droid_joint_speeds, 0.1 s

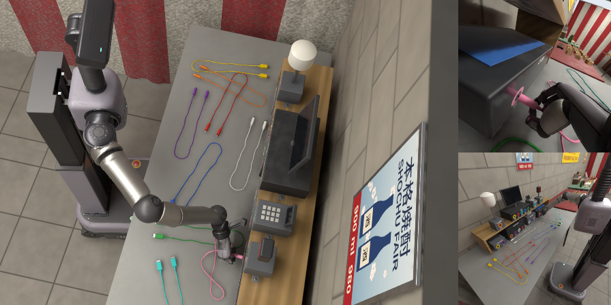R joints 86 58 53 77 43 62 -17, 535 -459 25, 47 -10 -87, -21 -98 0, 0, tips 14 35 91, 16 42 92, 5 38 53, -8 35 48. Torso joints 797. Base. Camera 385 -857 1816, 7 42 -91, 100 0 7

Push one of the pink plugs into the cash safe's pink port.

[-0.01, -0.01, 0.00, -0.03, 0.01, -0.02, -0.01, 0.57, 0.000, 0.000, 0.000, 0.000, 0.025, -0.007, 0.000, 0.000, 0.000, 0.000, 0.003, 0.014, 0.000, 0.000, 0.000, 0.00]
